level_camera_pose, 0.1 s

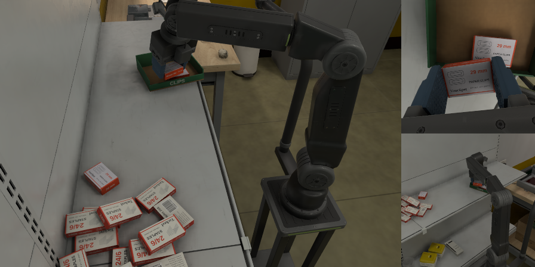R -69 413 695, -20 94 26, 78 -1 63, 55. Camera 474, 1 68 74, 100 -2 0
R483603424480594526578499563055

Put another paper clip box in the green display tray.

R482604434482593531587500550045
